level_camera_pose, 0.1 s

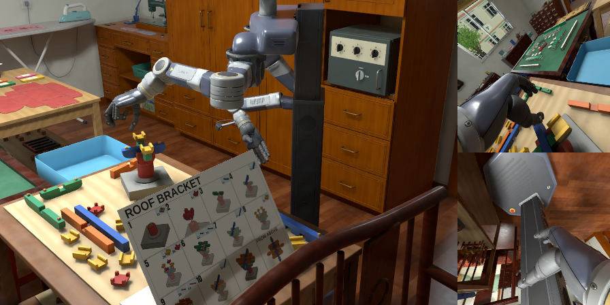R 89 844 1937, 26 13 -96, 35 91 22, 96, tips 15 -12 123, 21 106 124, 4 106 125, -13 107 122, -28 104 102. L -362 585 1589, -23 97 -3, 97 23 7, 45, tips 15 -17 124, 24 -76 125, 6 -77 125, -10 -40 66, -21 -39 59. Base. Camera 1606, -1 40 92, 100 3 0
R522711734526513404535591522096t500500500i500500500m500500500r500500500l500500500 L410646647477597497597523507045t500500500i500500500m500500500r500500500l500500500 B500500500

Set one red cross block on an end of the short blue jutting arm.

L403648642479597506598522495046l501500499
